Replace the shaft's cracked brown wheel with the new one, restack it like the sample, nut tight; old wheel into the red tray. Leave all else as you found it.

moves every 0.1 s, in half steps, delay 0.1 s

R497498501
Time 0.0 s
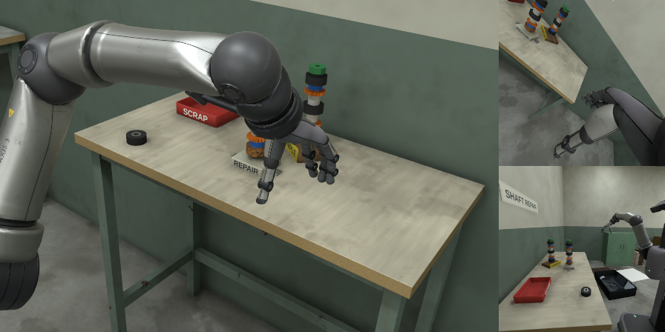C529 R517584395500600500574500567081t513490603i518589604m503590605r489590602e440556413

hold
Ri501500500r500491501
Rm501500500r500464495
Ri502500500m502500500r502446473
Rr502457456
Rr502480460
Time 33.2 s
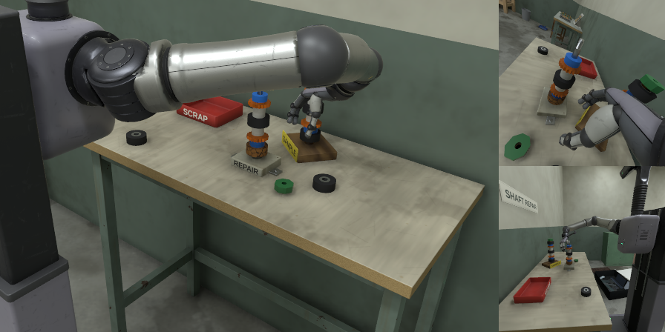C529 R531615513469594487461500592060t513503604i520575605m505575605r491534555e526554435

R416418549
R421448532
R427484511
R439510496
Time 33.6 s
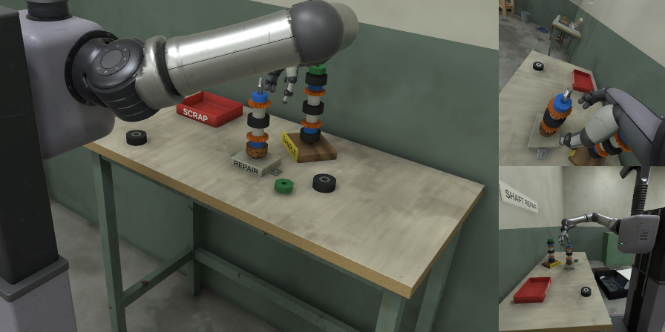C529 R518601522469594486461500592060t513503604i520575605m505575605r491534555e524546437

R457518491
hold
hold
hold
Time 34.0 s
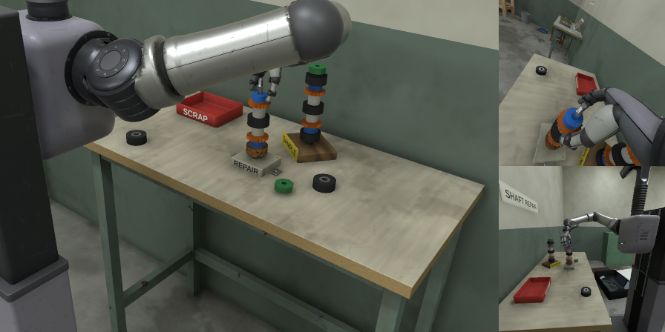C529 R510603521469594487461500592060t513503604i520575605m505575605r491534555e523545436

hold
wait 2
R498498499t500509500i500491500m500492500
R498496499t500513500i500488500m500488500
Rt500512500i500488500m500488500
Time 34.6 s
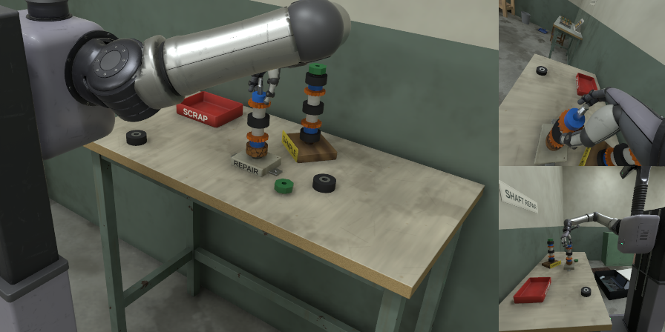C529 R510603521468594487461500592052t513507604i520571605m505571605r491534555e523545435

Rt500511500i500488500m500488500
Rt500510500i500488500m500488500
R497500501t500510500i500494500m500495500
Rt500500499i499499500m500500499
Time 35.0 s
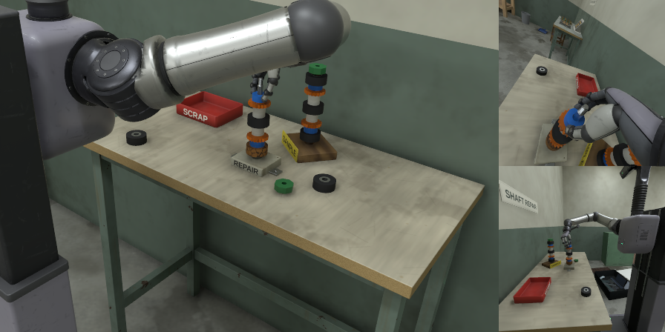C529 R510603521468594487461500592028t513518605i521558606m505558606r491534555e523545435

Rt501505499i499498499m500498499r500500499
Rt501509497i499495498m500495498r500500497
R498494499t501511497i499494498
R498460499t501512497i499493498m500494498
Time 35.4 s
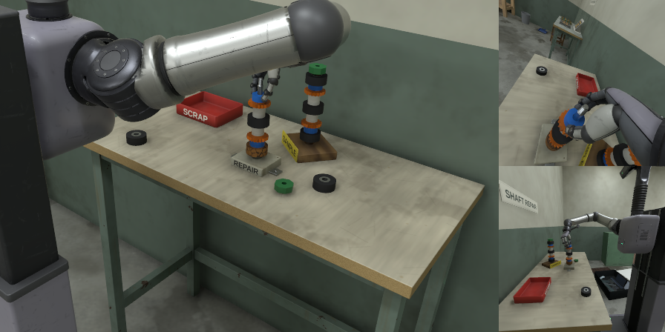C529 R510603521468594487461500592027t513518604i520558605m505558605r491534554e523545435

R498426499i499493499r500500498
R497426501t501511498r500500498
Rr500500498
R497478501
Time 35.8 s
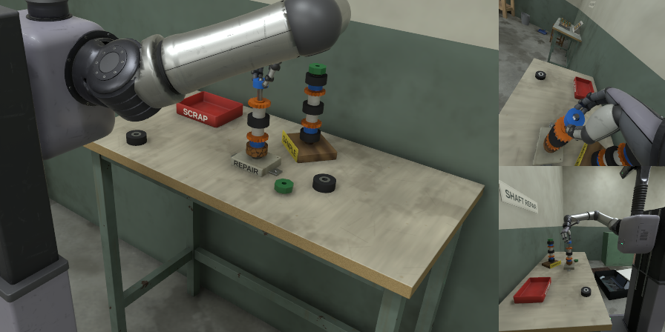C529 R510594521469594487461500592027t513518604i520557606m505558605r491534551e522543434

Rr500500498
hold
R498498499
Rt501512498r500501498
hold
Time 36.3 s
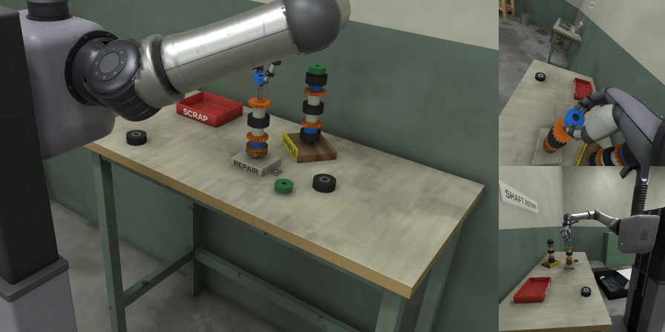C529 R510592521469594487461500592027t513518604i520557606m505558605r491534549e522542435

hold
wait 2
R498482499e501502496
R497466497
R494458486
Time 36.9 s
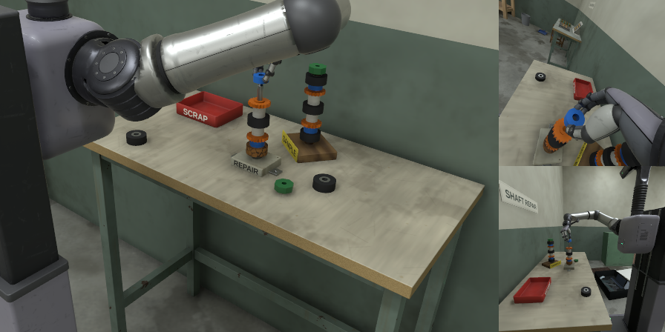C529 R510591521468594487461500592027t513518604i520557606m505558605r491535547e522542434

R489464469
R482490444
R476522423
R475562419
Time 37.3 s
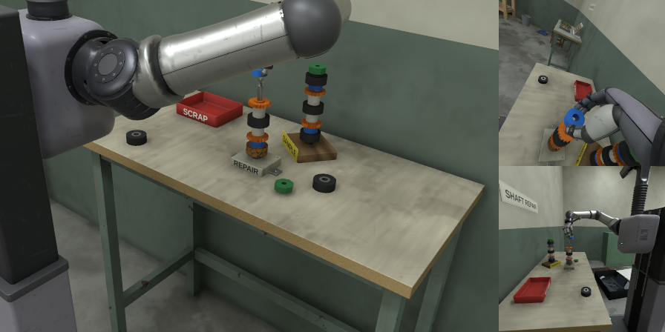C529 R509587515469594487461500592027t513518604i520557606m505558605r491535547e521542430

R476592428
R479612439
R481622446
R482628450
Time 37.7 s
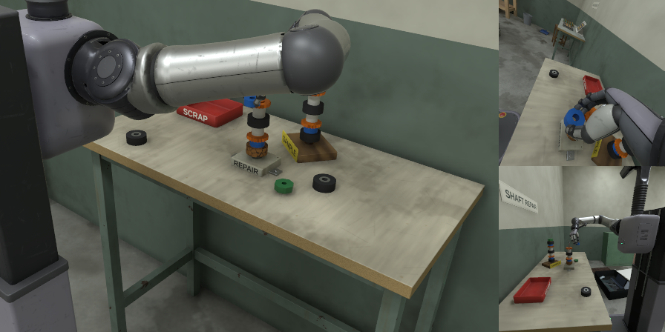C529 R505601504469594487461500592026t513518604i520557606m505558605r491535547e521551418

R483630453
R485632455
R485632460
R488628465e503532497
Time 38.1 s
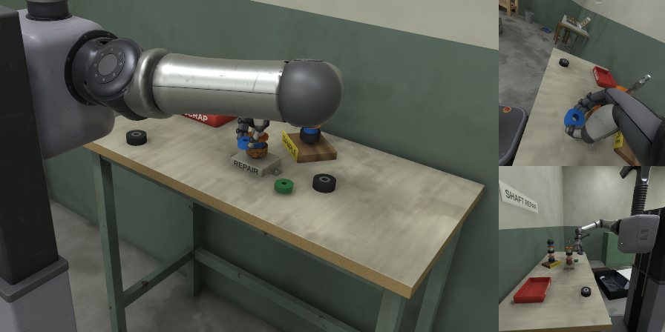C529 R503622496468594487461500592026t513518604i520557606m505558605r491535547e521560412

R490618472e507522513
R493596483e510512522
R496570492
R499540497
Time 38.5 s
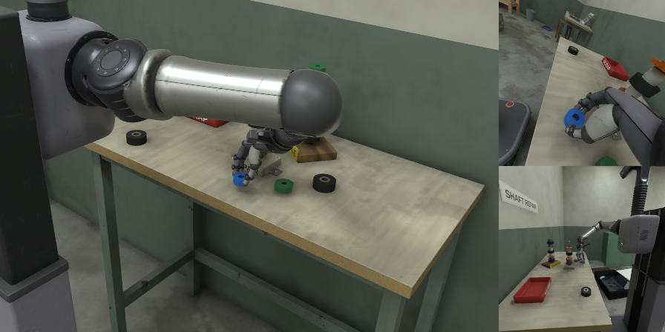C529 R502640492468594487461500592026t513518604i520557606m505558605r491535547e522564413

R498520499
hold
hold
hold
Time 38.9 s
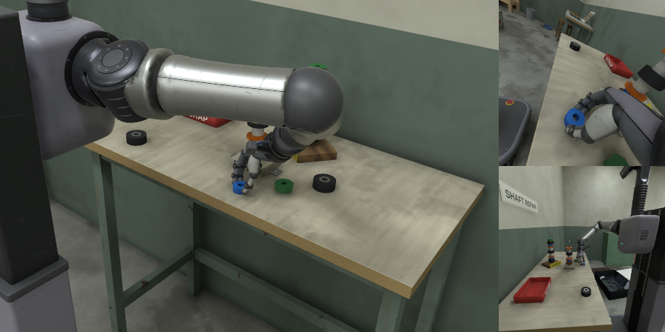C529 R502644492469594487461500592026t513518604i520557606m506557605r491535547e523564415

R497500501t501509498i500495498m500496499r500501500
Rt500503500i500498500m500499500
Rt500499500i500501500m500501500r500499500
R500494500t500498500i499502500m500502500r500499500
R504466501t500497500i499504500m500504500
R513432506t500496500i500505500m500505500
R531404514t500489500i500513500m500512500r500499504
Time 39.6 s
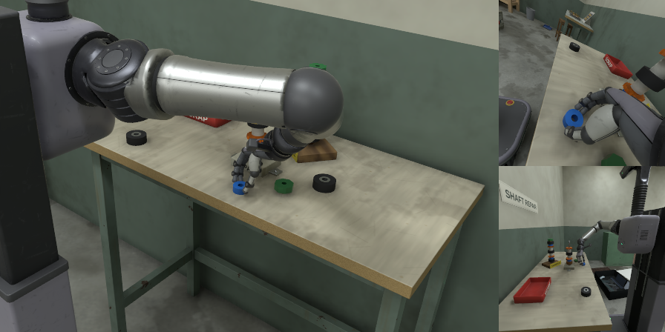C529 R502642492468594487461500592033t513515605i520560606m506560605r491535547e522564415

R550390520t500488500i500515500m500514500
R566384525t500491500r500499505
R573380529r500500505
R573380535
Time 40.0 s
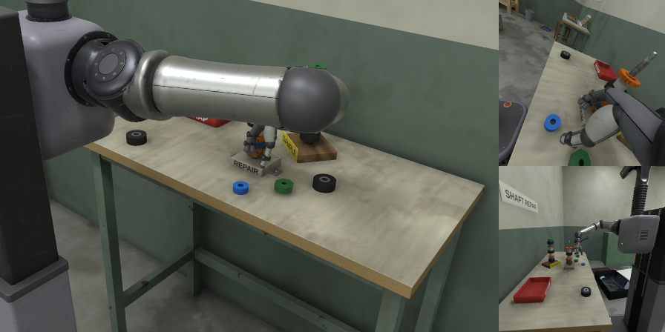C529 R510625495469594487461500592058t512504605i520575606m506574605r492534552e521562411

R569384547
R561396567
R549412591e512440596
R530440614
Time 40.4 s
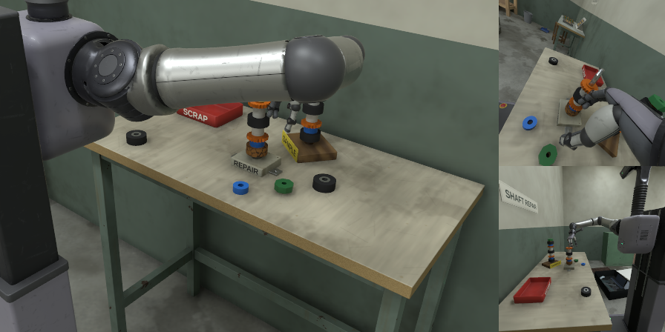C529 R522607502469594486461500592060t512503605i520576606m506575605r491534555e522554418

R509468626
R483494610
R461510580
R444520539
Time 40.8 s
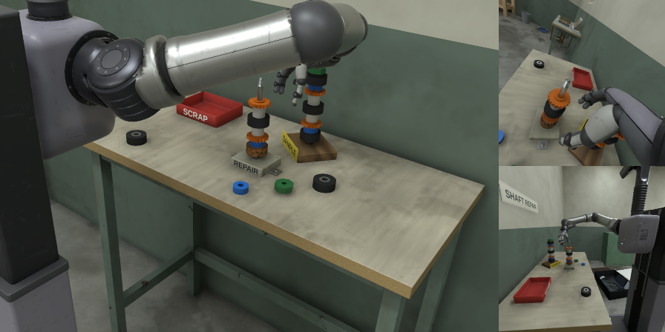C529 R524602520468594486461501592060t512503605i520576606m506575605r491534555e524547437

R437524506
R435524486
R439522479
R455514484
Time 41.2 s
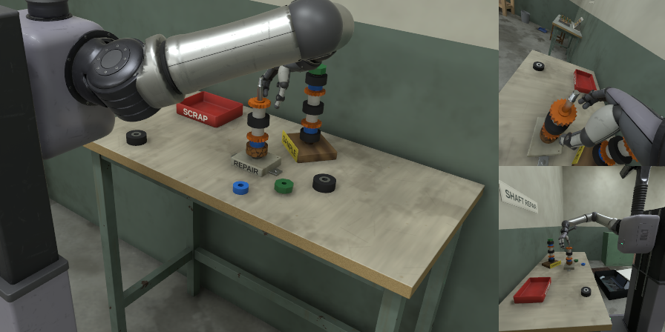C529 R514606522469594486461500592060t512503605i520576606m506575605r491534555e524546439

R474508490
hold
hold
hold
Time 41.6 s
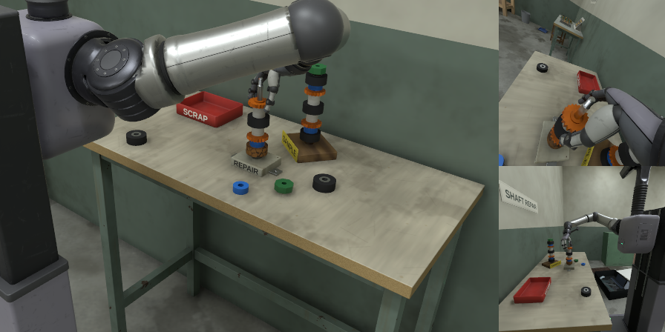C529 R510608521469594487461500592060t512503605i520576606m506575605r491534555e523546437

hold
Rt500508500i500493500m500492500
R498496499t500512500i500489500m500488500
Rt500511500i500490500m500488500
R498498499t500511500i500489500
Rt500502500i500500499m500499500
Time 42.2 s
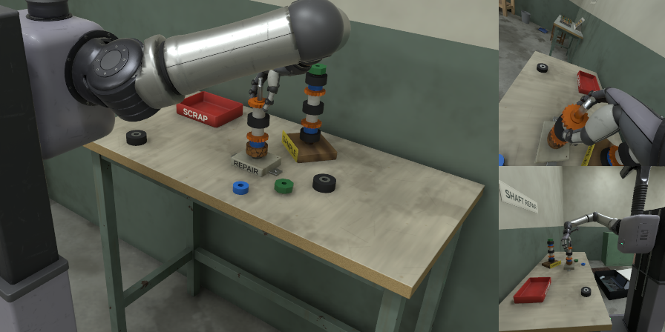C529 R510607521468594487461500592044t513510605i520567606m506567605r491534555e523546436

R497496501t501507499i500499499m500498499r500500499
R497476501t501512498i499497499m499496498r500500497
R497450501
R497426501t501512499i499493500m500492499
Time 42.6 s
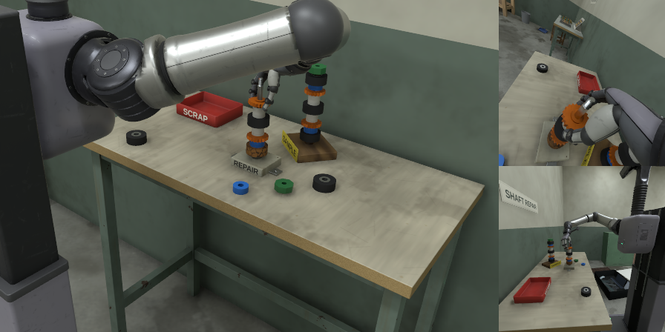C529 R510607521468594487461500592044t513511605i520567605m505567605r491534554e523545436

R497416501r500500498
R497434501r500500498
Rt500512498i500494499r500500498
R498484499
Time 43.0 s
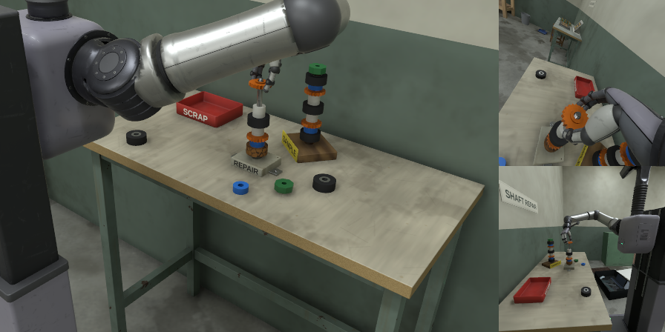C529 R510595521469594487461500592043t513511605i520566606m505566605r491534551e522541435

Rt500513498i500495499m500494498r500501498
hold
hold
R498480499r500501498
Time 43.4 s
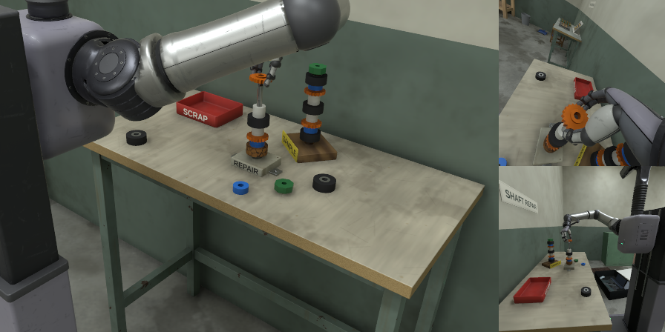C529 R510594521468594487461500592043t513511604i520566605m506566605r491535549e521541435

R496464499
R493458487
R488466471
R482492444e500520439
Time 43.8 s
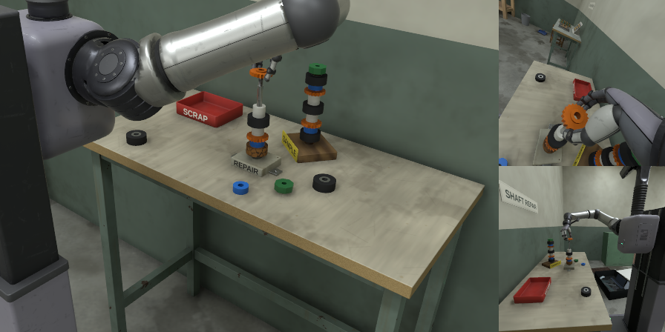C529 R510590520469594487461500592043t513511604i520566605m506566605r491536547e521540434

R476522421
R475558413
R476586417
R475604425
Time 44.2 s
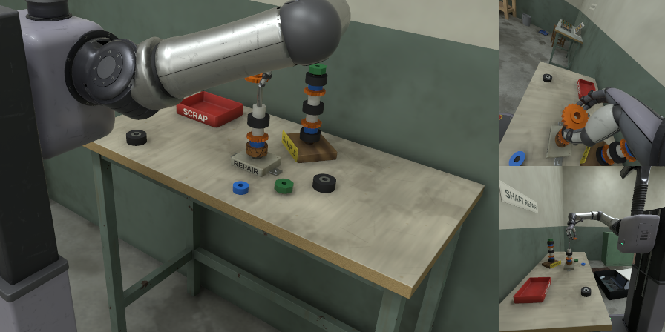C529 R507591510469594487461500592043t513511604i520566605m506566605r491536547e521544423

R477612432
R479616439
R481620446
R484622457
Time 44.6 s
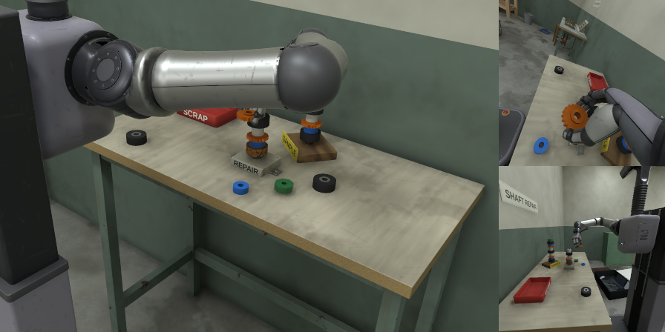C529 R504609498468594487461500592043t513511604i520566605m506566605r491536547e520557411

R487620469
R492618479
R495612488
R498594493
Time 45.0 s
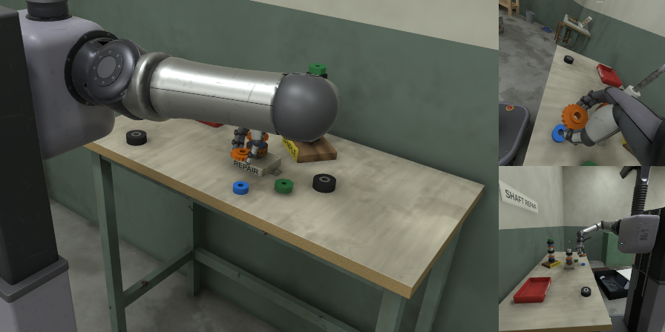C529 R502628493468594487461500592043t513511604i520566605m506566605r491536547e520563409

R499570497
R498542499
hold
hold
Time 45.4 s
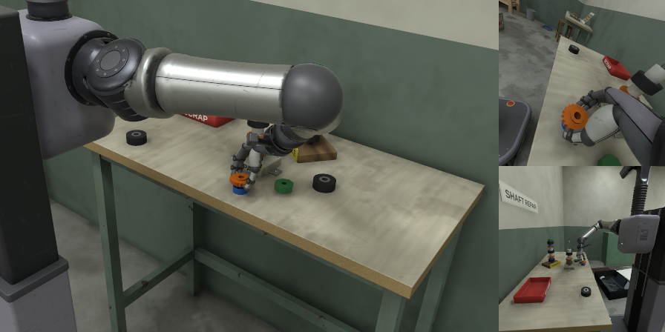C529 R502641492468594487461500592043t513511604i520566605m506566605r491536547e522562414

hold
hold
Rt501510499i499496500m500495499
Rt500503500i500499500m500498500
